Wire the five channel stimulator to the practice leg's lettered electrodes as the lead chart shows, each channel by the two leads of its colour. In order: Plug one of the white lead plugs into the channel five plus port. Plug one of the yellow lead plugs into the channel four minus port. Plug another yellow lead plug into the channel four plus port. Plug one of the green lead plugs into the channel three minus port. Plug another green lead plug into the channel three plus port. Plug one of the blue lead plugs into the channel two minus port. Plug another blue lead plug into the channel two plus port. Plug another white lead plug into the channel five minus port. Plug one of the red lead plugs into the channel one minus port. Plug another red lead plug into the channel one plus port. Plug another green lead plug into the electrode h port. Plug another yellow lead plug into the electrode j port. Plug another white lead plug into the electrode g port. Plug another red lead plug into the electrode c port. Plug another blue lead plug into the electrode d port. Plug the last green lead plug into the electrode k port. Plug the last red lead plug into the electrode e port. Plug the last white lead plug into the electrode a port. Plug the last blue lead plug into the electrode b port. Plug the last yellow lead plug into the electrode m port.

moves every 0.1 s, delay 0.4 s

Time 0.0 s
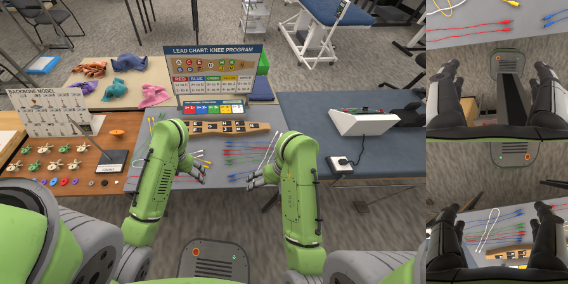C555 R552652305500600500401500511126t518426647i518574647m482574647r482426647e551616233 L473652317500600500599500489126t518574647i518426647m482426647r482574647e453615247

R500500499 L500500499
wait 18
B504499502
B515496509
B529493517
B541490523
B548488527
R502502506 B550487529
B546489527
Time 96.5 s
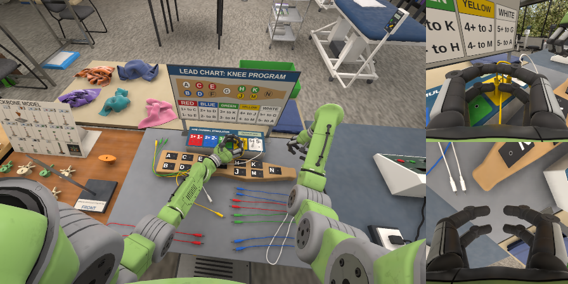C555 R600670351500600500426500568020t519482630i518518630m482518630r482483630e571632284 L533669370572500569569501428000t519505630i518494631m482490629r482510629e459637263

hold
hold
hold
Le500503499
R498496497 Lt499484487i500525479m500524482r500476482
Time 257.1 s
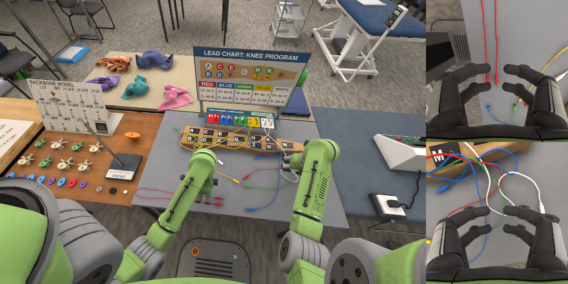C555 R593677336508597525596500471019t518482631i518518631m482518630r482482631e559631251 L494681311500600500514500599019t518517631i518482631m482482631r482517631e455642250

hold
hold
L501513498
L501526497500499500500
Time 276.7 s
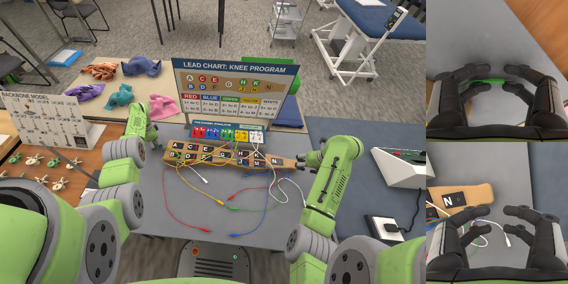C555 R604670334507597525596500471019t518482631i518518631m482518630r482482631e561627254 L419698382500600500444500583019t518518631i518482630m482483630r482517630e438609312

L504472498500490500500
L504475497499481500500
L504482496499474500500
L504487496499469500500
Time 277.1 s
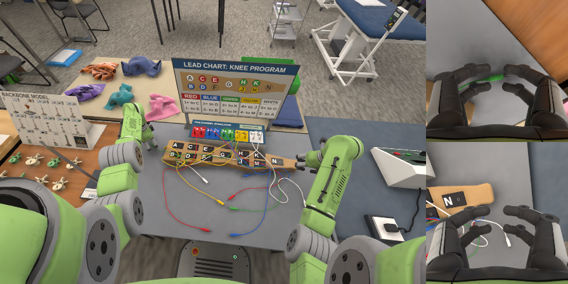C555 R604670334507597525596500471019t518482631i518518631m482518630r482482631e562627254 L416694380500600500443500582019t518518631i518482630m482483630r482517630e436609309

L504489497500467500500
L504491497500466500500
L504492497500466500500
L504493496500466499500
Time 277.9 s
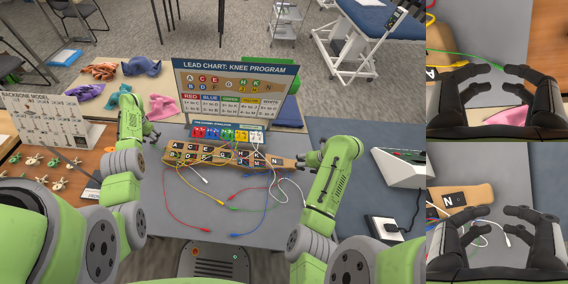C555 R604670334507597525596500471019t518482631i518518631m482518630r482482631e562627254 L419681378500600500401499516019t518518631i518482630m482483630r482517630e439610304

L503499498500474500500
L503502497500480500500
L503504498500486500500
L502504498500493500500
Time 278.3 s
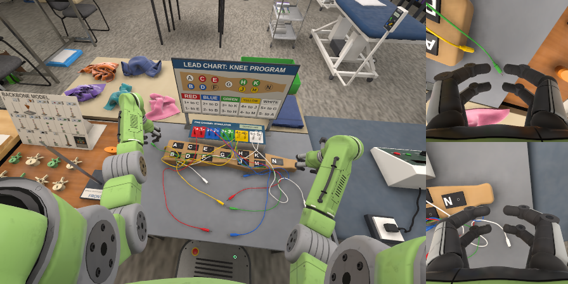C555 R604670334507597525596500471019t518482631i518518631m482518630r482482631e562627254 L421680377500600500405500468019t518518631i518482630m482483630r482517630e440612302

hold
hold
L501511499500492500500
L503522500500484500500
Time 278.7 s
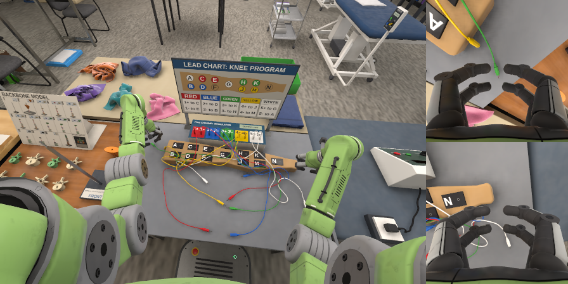C555 R604670334507597525596500471019t518482631i518518631m482518630r482482631e562627254 L422681377500600500417500444019t518518631i518482630m482483630r482517630e440614302

L504528501500481500500
L504526502501482500500
L502522500501488500500
L501516499
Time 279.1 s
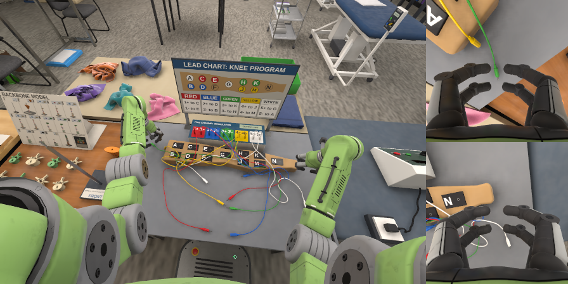C555 R604670335507597525596500471019t518482631i518518631m482518630r482482631e561627254 L422685377500600499422499437019t518518631i518482630m482483630r482517630e440615302

L500511499
L500508498
L500505499
L500503499
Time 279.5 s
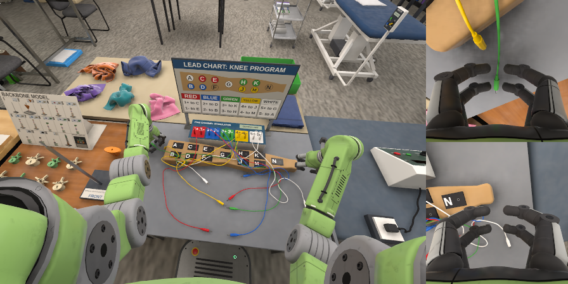C555 R604670334507597525596500471019t518482631i518518631m482518630r482482631e562627254 L423695377500600499437499422019t518518631i518482630m482483630r482517630e441619303

hold
hold
hold
hold
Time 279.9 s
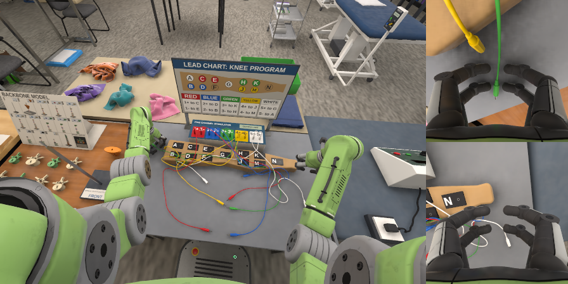C555 R604670334507597525596500471019t518482631i518518631m482518630r482482631e561627254 L423699377500600500437500422019t518517630i518482630m482483630r482517630e441620304

Li500500501
hold
Lr500501501
Lm500499501
Lt500498500i500502500m500502500r500498500
L499501499t500495500i500505500m500505500r500495500
L498502500
Lt500496500i500505500m500505500r500495500
Li500504500m500505500r500495500
L500501498t500497500i500504500
Lt500497500i500504500m500499500r500501500
Lt500496501i500504501
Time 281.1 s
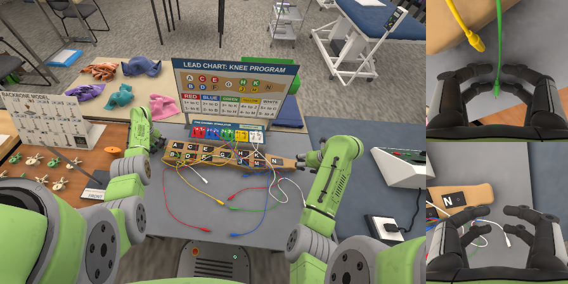C555 R604670335507597525596500471019t518482631i518518631m482518630r482482631e561627254 L423699378500600500437500422011t518513630i518486630m482486630r482514630e440619304

Lt500496500i500504500
Lt500496500i500505500
Lt500496500i500505500
Lt500501500i500503500
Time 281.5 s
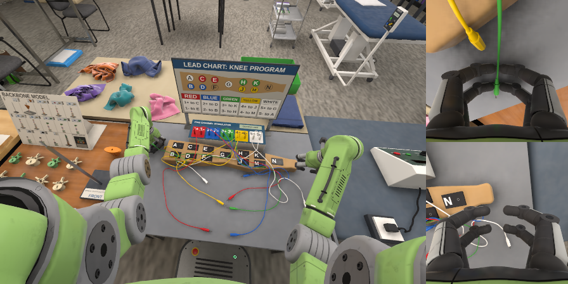C555 R604670335507597525596500471019t518482631i518518631m482518630r482482631e561627254 L423699378500600500437500422003t518510630i518491630m482488631r482512631e440619304

Lt500493495i500511493m500511494r500489494
Lt500486489i500521483m500521486r500479486
Lt500481485i500527477m500527480r500473480
Lt500484487
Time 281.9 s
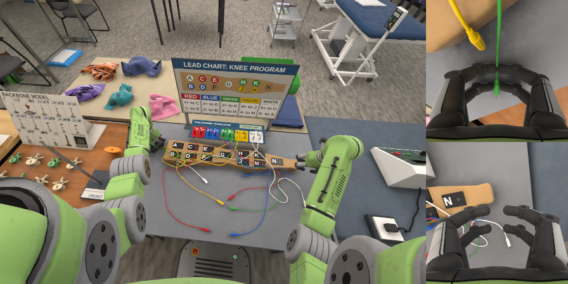C555 R604670335507597525596500471019t518482631i518518631m482518630r482482631e561627254 L423698378500600500437500422000t518508631i518493631m482487630r482513630e440619304

Lt500484488i500524480
Lm500525482r500475482
hold
hold
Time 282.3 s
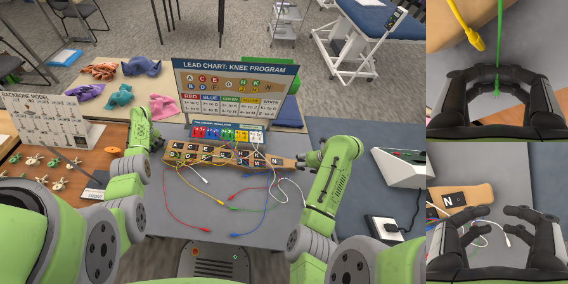C555 R604670334507597525596500471019t518482631i518518631m482518630r482482631e561627254 L423699378500600500437500422000t518505628i518496629m482490628r482510628e440619304

hold
hold
hold
hold
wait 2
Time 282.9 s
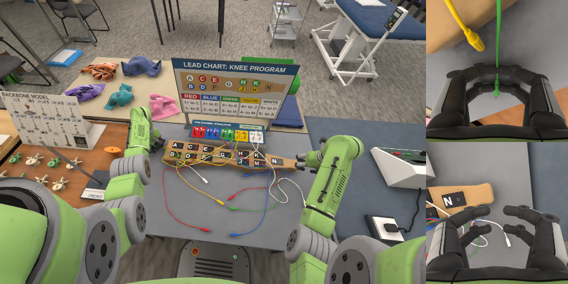C555 R604670335507597525596500471019t518482631i518518631m482518630r482482631e561627254 L423699378500600500437500422000t518505629i518496629m482490628r482510628e440619304

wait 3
L500497499
L500492499
L500484499
L501476499i500525479
L507468498500501500500
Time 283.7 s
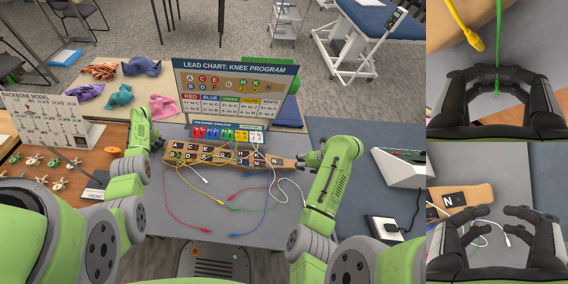C555 R604670335507597525596500471019t518482631i518518631m482518630r482482631e561627254 L423699378500600500437500422000t518505629i518496629m482490628r482510628e440619304

L515463498500504500500
L528462496499512504500
L540464494499521509500
L545470494499529514500
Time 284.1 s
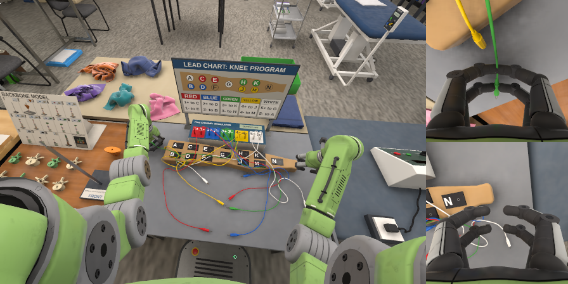C555 R604670334507597525596500471019t518482631i518518631m482518630r482482631e562627254 L423693377500600500437500422000t518505629i518496629m482490629r482510629e441619303

Re500501501 L544477494499533517500e530493488
L541482494499533517500
L538486494499533517500
L535489494500533518500
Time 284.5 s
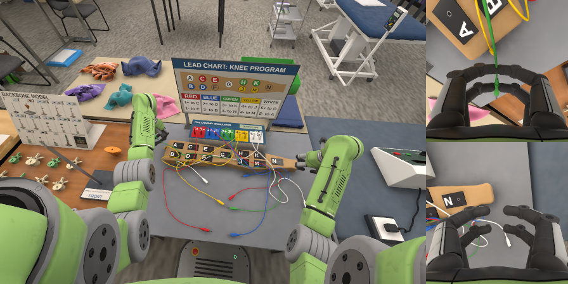C555 R604670334507597525596500471019t518482631i518518631m482518630r482482631e562627254 L434678376494600501425496434000t518505629i518496629m482490629r482510629e447617299

L534489494500533518500
L534490494500533518500
L533492493500533519500
L532493493501532519500
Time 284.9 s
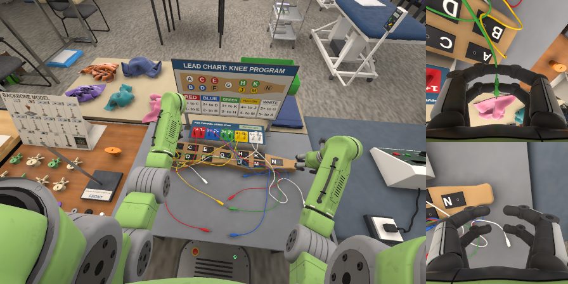C555 R604671335507597525596500471019t518482631i518518631m482518630r482482631e561628254 L450671374471595509406474476000t518505629i518496629m482490629r482510629e458617292

L532494494501532519500
L532494494502531520500
L531495493502531520500
L531496493502531521500
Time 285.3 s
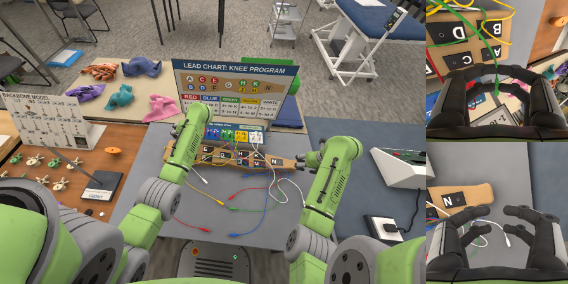C555 R604671335507597525596500471019t518482631i518518631m482518630r482482631e561628254 L464666373455585528416449520000t518505629i518496629m482490629r482510629e466619283

L531497494503530522500
L531497494504529522500
L531497493504529523500
L531498493504528524500
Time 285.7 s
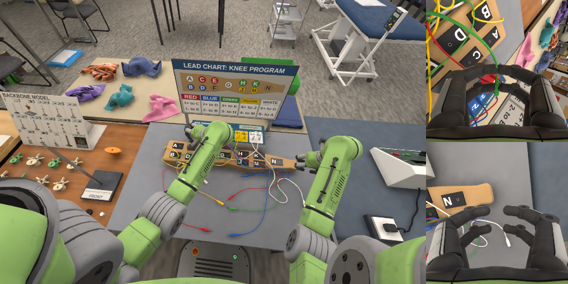C555 R604671335507597525596500471019t518482631i518518631m482518630r482482631e561628254 L478663371451570551451429551000t518505629i518496629m482490629r482510629e468622273

L532499494505527525500
L532499494506526526500
L532500494507526527500
L533501494507524528500
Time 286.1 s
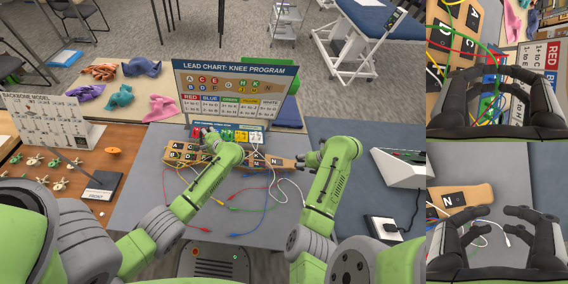C555 R604671335507597525596500471019t518482631i518518631m482518630r482482631e561628254 L491662369458552574502419558000t518505629i518496629m482490629r482510629e467626265

L534501494508523528500
L535502495509522529500
L535503495509521530500
L536505495510520530500
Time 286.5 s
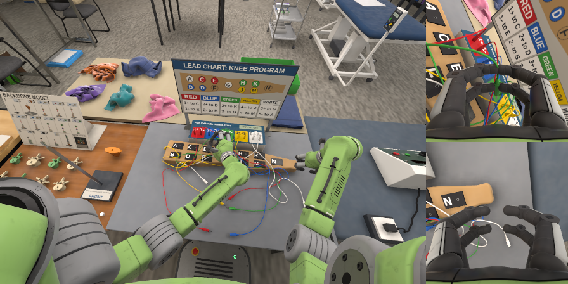C555 R604671335507597525596500471019t518482631i518518631m482518630r482482631e561628255 L506661368474532591553426541000t518505629i518496629m482490629r482510629e466629260

L537507494510519530500
L535510494510517527500
L532512496509514523500
L525516497506509515500
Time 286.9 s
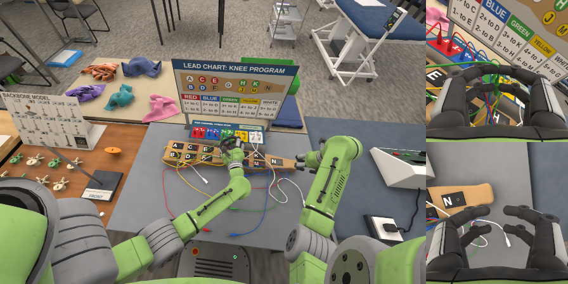C555 R604671335507597525596500471019t518482631i518518631m482518630r482482631e561628255 L522661366494514599588454511000t518505629i518496629m482490629r482510629e466631259

L517517498503506508500
L508511498
hold
L499499499
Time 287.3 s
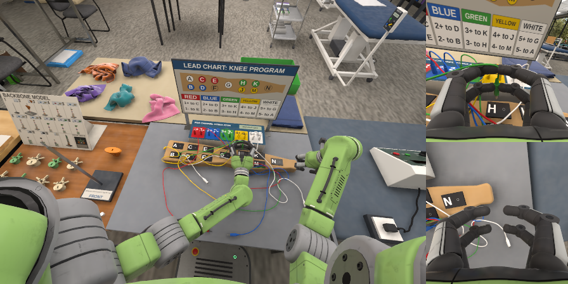C555 R604671335507597525596500471019t518482631i518518631m482518630r482482631e561628255 L538665364515502599599493485000t518505629i518496629m482490629r482510629e470633261

hold
hold
L499499500
hold
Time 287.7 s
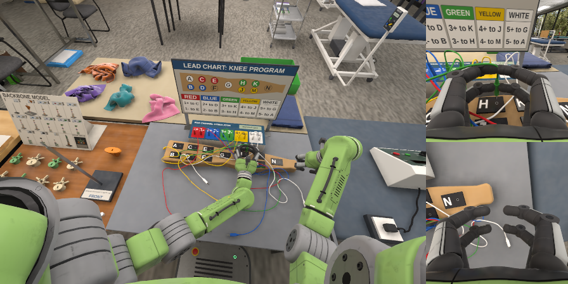C555 R604671335507597525596500471019t518482631i518518631m482518630r482482631e561628254 L543670363520500598598500480000t518505629i518496629m482490629r482510629e473634263

hold
hold
hold
hold
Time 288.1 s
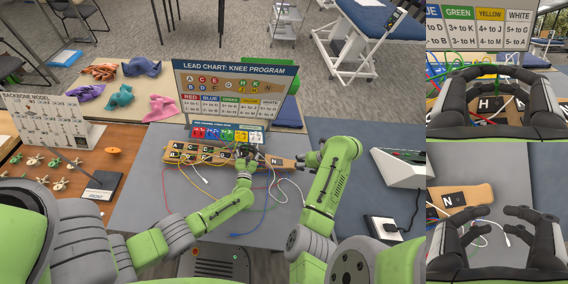C555 R604671335507597525596500471019t518482631i518518631m482518630r482482631e561628255 L543670363521500598598500479000t518505629i518496629m482490629r482510629e473634263

L500501499
L500503498
L500504498
L499504499
L499505499
L499507499
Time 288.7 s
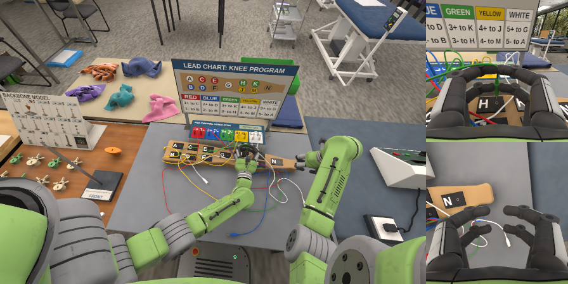C555 R604671335507597525596500471019t518482631i518518631m482518630r482482631e561628255 L543671363521500598598500479000t518505629i518496629m482490629r482510629e474634263

L499507499
L498508499
L498509499
L498510498
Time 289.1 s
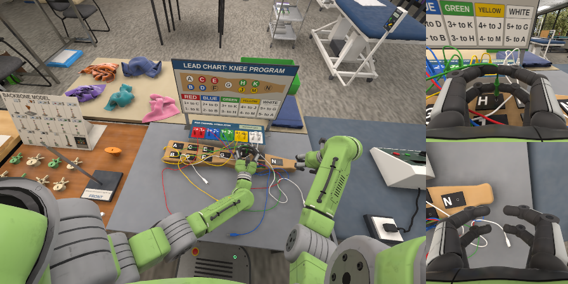C555 R604671335507597525596500471019t518482631i518518631m482518630r482482631e561628255 L543673363520500598598500480000t518505629i518496629m482490629r482510629e474635263

L498510498
L497512498
L496513498m500526481r500475481
L497512498
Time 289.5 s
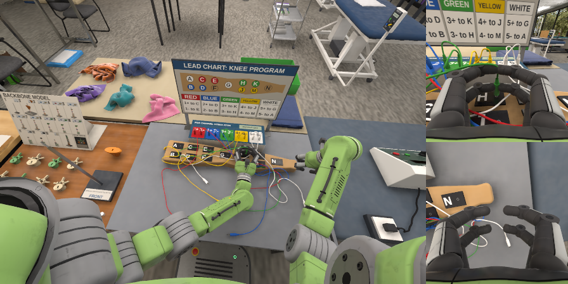C555 R604671335507597525596500471019t518482631i518518631m482518630r482482631e561628255 L543676363521500598598500479000t518505629i518496629m482490629r482510629e476636264

hold
hold
L497505499
L498500499
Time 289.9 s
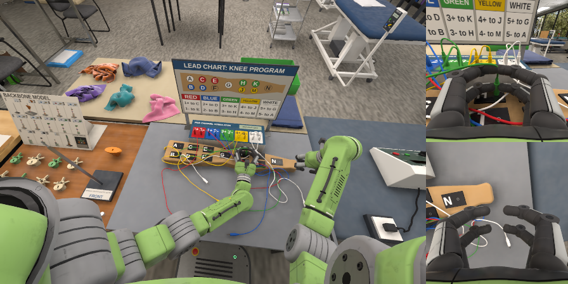C555 R604671335507597525596500471019t518482631i518518631m482518630r482482631e561628255 L543677363521500598598499479000t518505629i518496629m482490629r482510629e477636265

L499498500
L499497500
hold
L499497500
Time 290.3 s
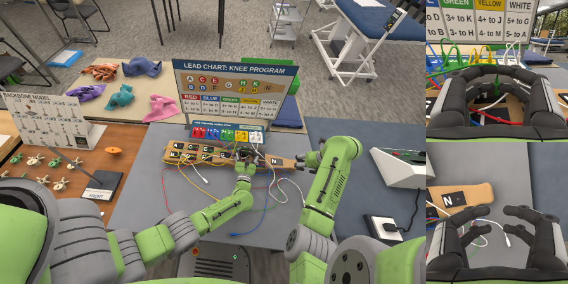C555 R604671335507597525596500471019t518482631i518518631m482518630r482482631e561628255 L543677363521500598598500479000t518505629i518496629m482490629r482510629e477636265

hold
hold
hold
hold
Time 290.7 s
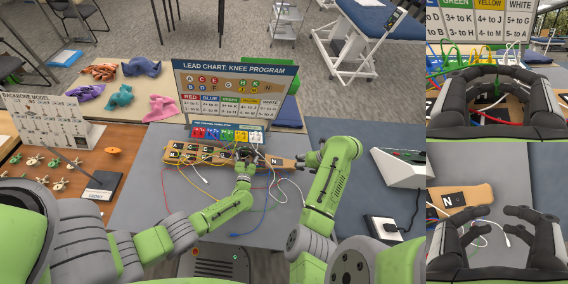C555 R604671335507597525596500471019t518482631i518518631m482518630r482482631e561628255 L543677363521501598598500479000t518505629i518496629m482490629r482510629e476636264

hold
hold
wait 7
L499499499
L500500499t501490492i500518487m500519488r500481488
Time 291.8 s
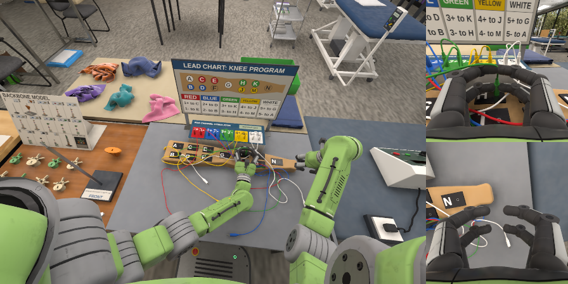C555 R604671335507597525596500471019t518482631i518518631m482518630r482482631e561628254 L543677363520501598598500480000t518505629i518496629m482490629r482510629e476636264

Lt501502499i500501497m500505497r500495497
L499500499t500511501i500488501m500494501r500506501
Lt500512502i500485502m500492502r500508502
Lt500511502i500486502m500492502r500509502
L498501496t500504500i500491501m500494501r500505501
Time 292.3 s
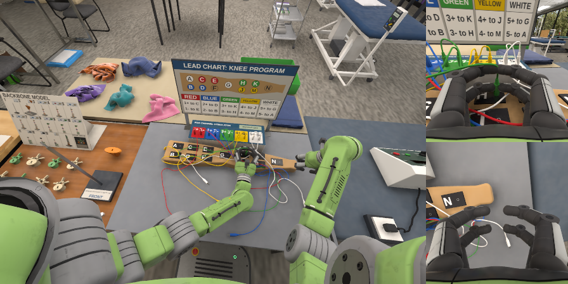C555 R604671335507597525596500471019t518482631i518518631m482518630r482482631e561628254 L543677363520500598598500480000t518506629i518496629m482490629r482510629e476636264

L497500491t500500499i500498500m500498500r500501500
L495497485t500498500i500502500
L494495479m500501500
L493493472
